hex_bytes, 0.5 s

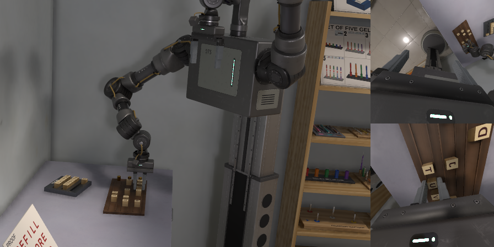R -133 778 1951, 0 100 0, -100 0 -5, 25. L 82 184 1609, 0 100 0, -64 0 77, 110. Camera 1562, 2 24 97, 100 -8 0

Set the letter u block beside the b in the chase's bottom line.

7FF81173D800800800FFF800800800800800800000
